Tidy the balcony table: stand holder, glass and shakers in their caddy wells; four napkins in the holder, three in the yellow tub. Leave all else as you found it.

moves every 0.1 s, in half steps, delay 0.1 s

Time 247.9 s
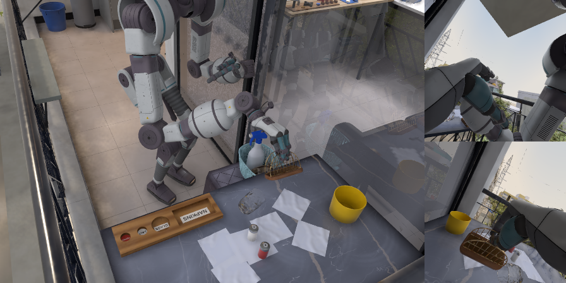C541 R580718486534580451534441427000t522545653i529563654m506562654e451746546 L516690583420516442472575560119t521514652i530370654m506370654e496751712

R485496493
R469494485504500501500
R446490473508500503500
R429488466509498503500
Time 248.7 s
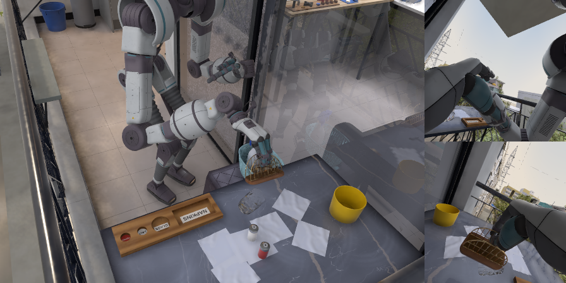C541 R558715475532585459536449422000t522545653i529563654m507562654e436743539 L517690583420516442472575560119t521514652i530370654m506370654e496751712

R386484443515496507500e403466463
R386488443515498505500e403464468
R388494444515498505500
R388500444515498505500
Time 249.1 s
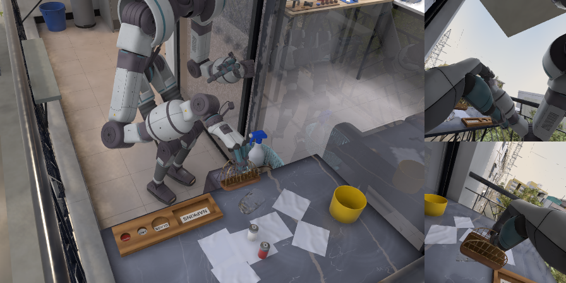C541 R535713464530590469540458418000t522545653i529563654m507562654e416737531 L516690583420516442472575560119t521514652i530370654m506370654e496751712

R388506444515498507500
R388518444515498507500
R394536446515496507500
R403550451515498505500
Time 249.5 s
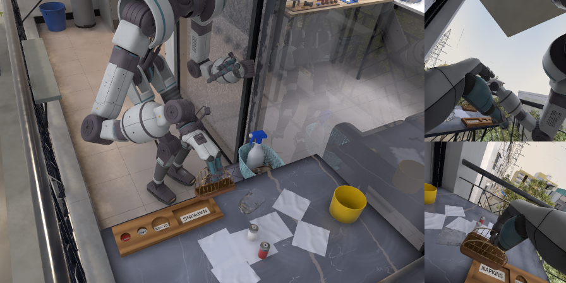C541 R512715453527594479543468416000t522545653i529563654m507562654e397730529 L516690583420516442472575560119t521514652i530370654m506370654e496751712

R424560462513498504500
R449562475509500505500
R477554488505500504500
R493538496
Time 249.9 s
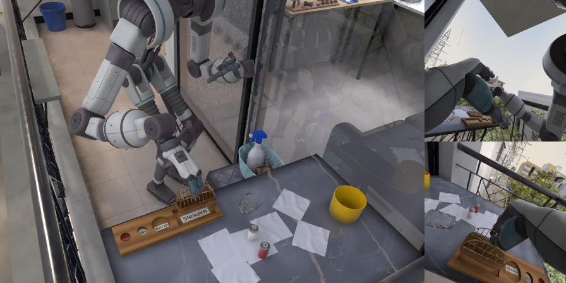C541 R498727447524596487545476414000t522545653i529563654m507562654e385726534 L516690583420516442472575560119t521514652i530370654m506370654e496751712

R500520500
R500506500
hold
hold
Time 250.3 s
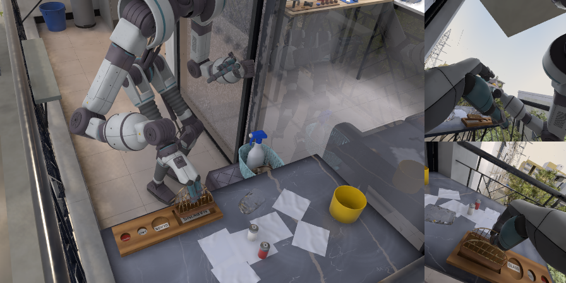C541 R498731446524596487545477414000t522545653i529563654m507562654e384727536 L516690583420516442472575560119t521514652i530370654m506370654e496751712

hold
R503504497501498498500
R504510493
R505514491501498496500
R505514491
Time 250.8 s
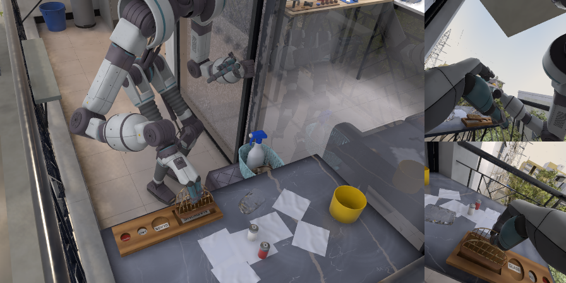C541 R498732446525596487546477414000t522545653i529563654m507562654e384727536 L516690583420516442472575560119t521514652i530370654m506370654e496751712

R504514495
R503512499
R495510503
R488506504
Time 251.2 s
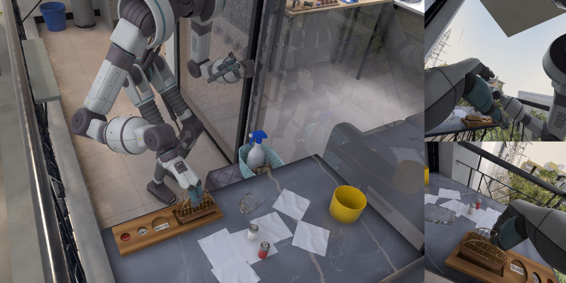C541 R499735445526596488546477414000t522545653i529563654m507562654e385728536 L516690583420516442472575560119t521514652i530370654m506370654e496751712

R484502505
R483502507
R491504503503500503500
R499506497506498506500
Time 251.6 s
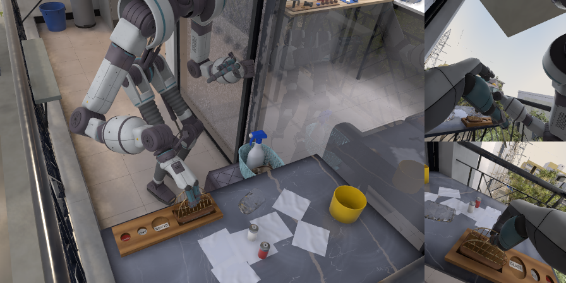C541 R497736445526596488546477414000t522545653i529563654m507562654e382728539 L516690583420516442472575560119t521514652i530370654m506370654e496751712

R509512492509498511500
R512516489512500515500
R517520487513500517500
R517518487512500515500
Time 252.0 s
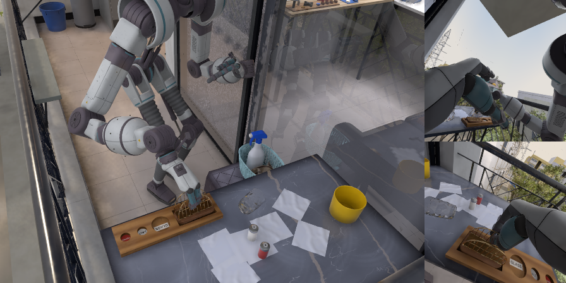C541 R498738445520598493548484414000t522545653i529563654m507563654e384726533 L516690583420516442472575560119t521514652i530370654m506370654e496751712

R511514491507500511500
hold
hold
hold
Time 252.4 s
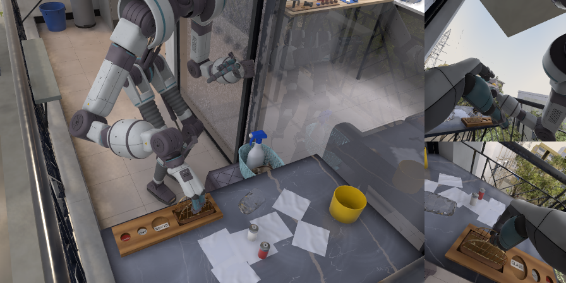C541 R500740443513599499549492413000t522545653i529563654m507562654e388723527 L516690583420516442472575560119t521514652i530370654m506370654e496751712

hold
R500502500t500510497i500493498m500495498
Rt500501500i500500501m500499500
R500500500t500499500i500501500m500501500
R500498500
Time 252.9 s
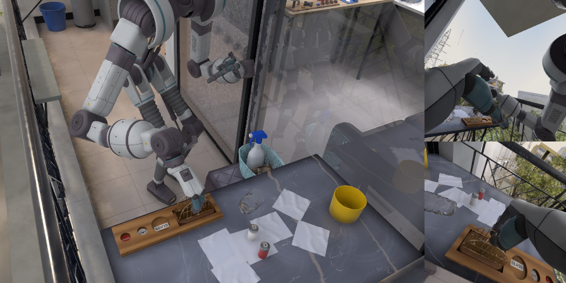C541 R500740443513599499549492413000t522544653i529564655m506563655e388723527 L516690583420516442472575560119t521514652i530370654m506370654e496751712

R501494498t500499499i500502499m500501499
R501484496m500502500
R504470493t500496500i500505500m500505500
R509456492499500502500t500491500i500511500m500512500
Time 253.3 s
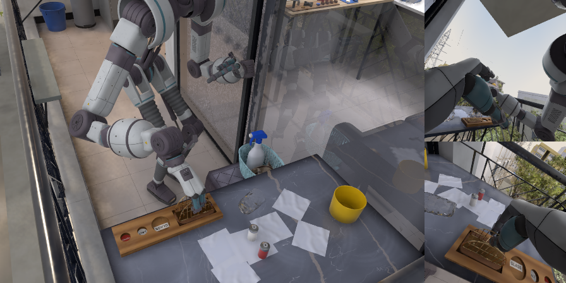C541 R500738443513599499549492413003t522542652i529566654m506565654e388723526 L516690583420516442472575560119t521514652i530370654m506370654e496751712

R528448497494496511500t500487500i500514500m500514500
R550448508487494521500t500485500i501515501m500515501
R575464523480492529500i501513501m500513501
R590484534478490535500t500491500i501512500m499512500
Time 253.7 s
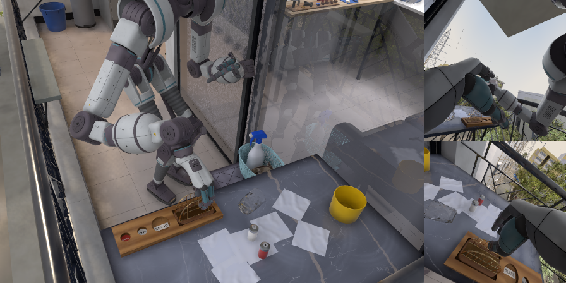C541 R506728443504600493552492415035t521527653i529582654m506582655e393718518 L516690583420516442472575560119t521514652i530370654m506370654e496751712

R598500541477488537500t500492501i500511500m499512500
R597506543477490537500t500490501i500511500m500511500
R597514545478490535500t500489500i500511500m500511500
R597518545478490533500t500489500i500511500m500511500
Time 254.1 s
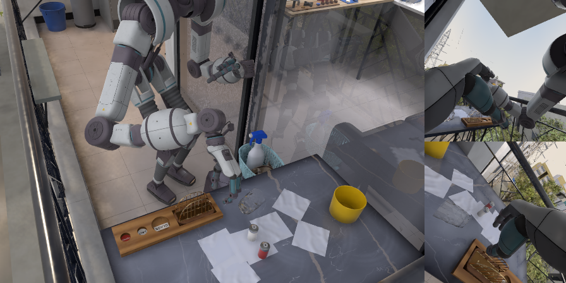C541 R524728450480595477559493420060t521516654i530597655m506597655e410715507 L516690583420516442472575560119t521514652i530370654m506370654e496751712

R597522545478488533500t500489500i500511500m500511500
R594524546479490531500t500489500i500511500m500511500
R589526544481490532500t500489500i500511500m500511500
R581524542482492528500t500489500i500510500m500511500
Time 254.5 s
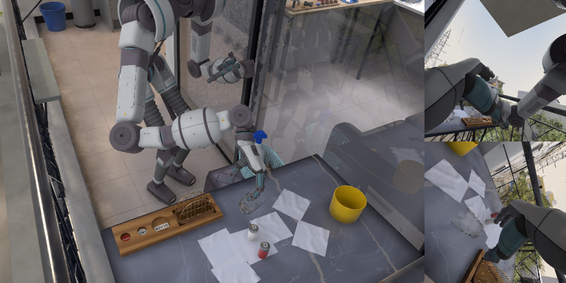C541 R543732459462584462566496425089t521502654i530611655m506611655e433717504 L516690583420516442472575560119t521514652i530370654m506370654e496751712

R569520534484492524500t500491500i500509500m500510500e581500504
R554516527487494519500e562498504
R536512518492496512500t501500500e541498503
R523508512496496507500t500502500
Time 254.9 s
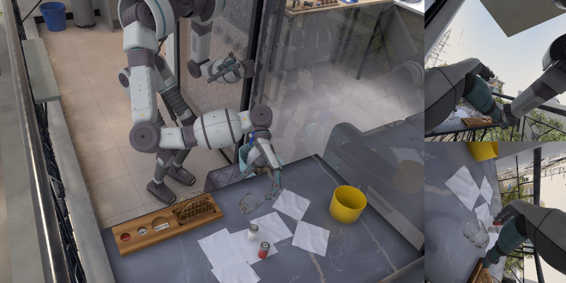C541 R555735464451572452570499428110t521491653i530622655m506622655e450718505 L517690583420516442472575560119t521514652i530370654m506370654e496751712

Rt500502500
hold
hold
hold
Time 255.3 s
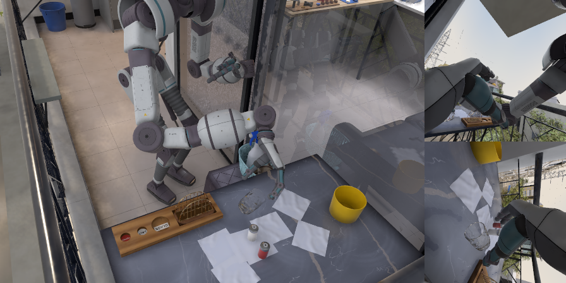C541 R557736465450571450571500429108t521494653i530622655m506622655e454718506 L516690583420516442472575560119t521514652i530370654m506370654e496751712

hold
hold
R498510499t500503500i500497500m500497500
R497522497t500506500i500493500m500494500
R496538494t500509500i500490500m500491500
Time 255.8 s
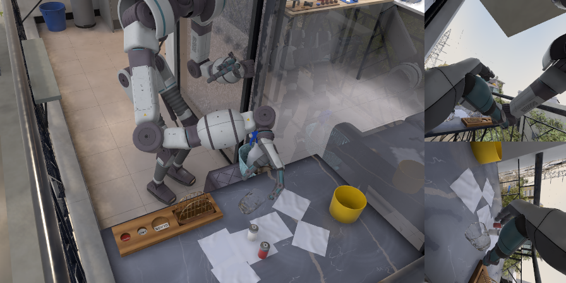C541 R557737465450571450571500429104t521496654i530620655m506621655e453718506 L516690583420516442472575560119t521514652i530370654m506370654e496751712

R494546492t500510500i500490500m500490500
R492554491t500510500i500490500m500489500
R492554493500498500500t500510500i500490500m500489500
R494544494t500510500i500489500m500489500
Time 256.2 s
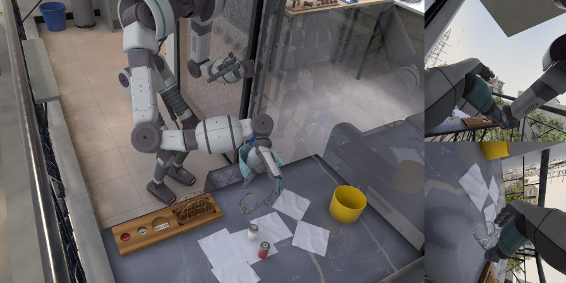C541 R556746464450571450571500429079t521508654i530607655m506608655e451720508 L516690583420516442472575560119t521514652i530370654m506370654e496751712

R496528494t500509500i500489500m500489500
R497514497t500509500i500495500m500494500
Rt500508500i500501500m500495500
Rt501501499i500497499m500499499
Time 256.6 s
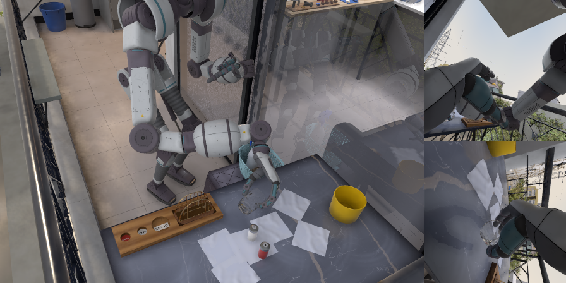C541 R555751463450571450571500430060t521517654i530598655m506597655e449722509 L516690583420516442472575560119t521514652i530370654m506370654e496751712

Rt502509499i500489499m500495499
Rt502518498i500483498m500492498
Rt502522497i500484498
Rt503525496i499483497m500491498
R500494500i499483497
